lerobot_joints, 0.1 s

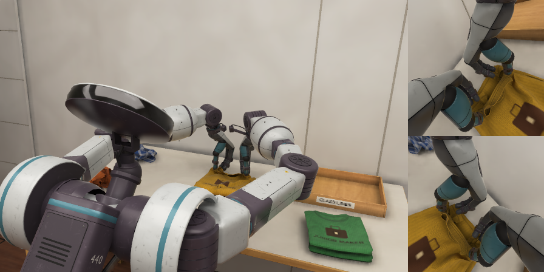R joints 128 21 -80 59 79 -78 15, 977 -67 857, -25 -10 -96, 89 37 -27, 29, tips 21 33 153, 30 82 155, 6 83 154. L joints 129 20 -82 58 81 -76 13, 977 55 856, -25 11 -96, -87 41 27, 30, tips 21 -32 153, 30 -83 155, 6 -83 154. Torso joints 235. Base. Camera -501 -500 1487, 88 38 -30, 40 -91 3
{"right_j1.pos": 127.8, "right_j2.pos": 20.5, "right_j3.pos": -80.0, "right_j4.pos": 58.5, "right_j5.pos": 79.2, "right_j6.pos": -77.5, "right_j7.pos": 15.0, "right_grip.pos": 24, "right_thumb_x.pos": 21.1, "right_thumb_y.pos": 33.3, "right_thumb_z.pos": 153.3, "right_index_x.pos": 30.2, "right_index_y.pos": 82.5, "right_index_z.pos": 154.8, "right_middle_x.pos": 5.9, "right_middle_y.pos": 83.2, "right_middle_z.pos": 154.4, "left_j1.pos": 128.7, "left_j2.pos": 19.5, "left_j3.pos": -81.8, "left_j4.pos": 57.7, "left_j5.pos": 81.1, "left_j6.pos": -76.3, "left_j7.pos": 12.9, "left_grip.pos": 25, "left_thumb_x.pos": 21.0, "left_thumb_y.pos": -32.5, "left_thumb_z.pos": 153.1, "left_index_x.pos": 29.8, "left_index_y.pos": -83.0, "left_index_z.pos": 154.5, "left_middle_x.pos": 5.9, "left_middle_y.pos": -83.0, "left_middle_z.pos": 154.0, "t1.pos": 235.2, "forward.pos": 0.0, "left.pos": 0.0, "turn_left.pos": 0.0}

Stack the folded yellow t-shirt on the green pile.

{"right_j1.pos": 127.7, "right_j2.pos": 21.2, "right_j3.pos": -79.7, "right_j4.pos": 59.7, "right_j5.pos": 78.5, "right_j6.pos": -76.3, "right_j7.pos": 15.6, "right_grip.pos": 25, "right_thumb_x.pos": 21.2, "right_thumb_y.pos": 32.9, "right_thumb_z.pos": 153.5, "right_index_x.pos": 29.7, "right_index_y.pos": 83.0, "right_index_z.pos": 154.2, "right_middle_x.pos": 6.0, "right_middle_y.pos": 82.6, "right_middle_z.pos": 154.7, "left_j1.pos": 128.6, "left_j2.pos": 20.0, "left_j3.pos": -81.5, "left_j4.pos": 58.4, "left_j5.pos": 80.7, "left_j6.pos": -75.5, "left_j7.pos": 13.1, "left_grip.pos": 26, "left_thumb_x.pos": 21.1, "left_thumb_y.pos": -32.3, "left_thumb_z.pos": 153.2, "left_index_x.pos": 29.8, "left_index_y.pos": -83.7, "left_index_z.pos": 154.4, "left_middle_x.pos": 6.0, "left_middle_y.pos": -83.8, "left_middle_z.pos": 154.0, "t1.pos": 235.1, "forward.pos": 0.1, "left.pos": 0.0, "turn_left.pos": 0.0}
